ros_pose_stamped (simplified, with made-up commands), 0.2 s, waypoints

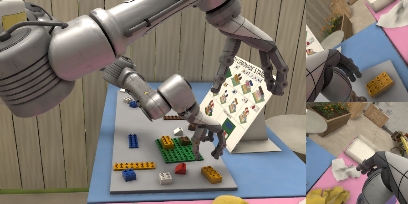R 688 -396 354, -1 1 -100, 100 0 -1, 104, tips 9 -10 133, 25 112 135, 7 113 135, -11 113 131. L 688 -169 69, -2 1 -100, -97 -25 1, 41, tips 14 -22 134, 26 -80 135, 7 -80 135, -11 -43 71. Base. Camera 447 -998 538, 9 94 -34, 100 -8 2
right_pose: {position: {x: 0.6877, y: -0.3958, z: 0.3536}, orientation: {x: -0.706, y: -0.708, z: 0.001, w: 0.006}}
right_gripper: {position: 0.1037}
right_thumb: {thumb_x: 0.0088, thumb_y: -0.0100, thumb_z: 0.1331}
right_index: {index_x: 0.0249, index_y: 0.1123, index_z: 0.1349}
right_middle: {middle_x: 0.0065, middle_y: 0.1127, middle_z: 0.1353}
right_ring: {ring_x: -0.0114, ring_y: 0.1131, ring_z: 0.1313}
left_pose: {position: {x: 0.6884, y: -0.1687, z: 0.0692}, orientation: {x: 0.792, y: -0.611, z: -0.008, w: 0.003}}
left_gripper: {position: 0.0415}
left_thumb: {thumb_x: 0.0139, thumb_y: -0.0222, thumb_z: 0.1344}
left_index: {index_x: 0.0259, index_y: -0.0795, index_z: 0.1349}
left_middle: {middle_x: 0.0067, middle_y: -0.0802, middle_z: 0.1349}
left_ring: {ring_x: -0.0107, ring_y: -0.0431, ring_z: 0.0715}
base: {forward: 0.0000, left: 0.0000, turn_left: 0.000}

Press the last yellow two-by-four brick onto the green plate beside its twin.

right_pose: {position: {x: 0.6912, y: -0.4021, z: 0.3496}, orientation: {x: -0.707, y: -0.707, z: 0.000, w: 0.001}}
left_pose: {position: {x: 0.6959, y: -0.1995, z: 0.0652}, orientation: {x: 0.800, y: -0.600, z: 0.000, w: 0.000}}
left_thumb: {thumb_x: 0.0140, thumb_y: -0.0217, thumb_z: 0.1340}
left_index: {index_x: 0.0259, index_y: -0.0802, index_z: 0.1348}
left_middle: {middle_x: 0.0066, middle_y: -0.0799, middle_z: 0.1349}
left_ring: {ring_x: -0.0107, ring_y: -0.0431, ring_z: 0.0716}
base: {forward: 0.0000, left: -0.0006, turn_left: 0.000}
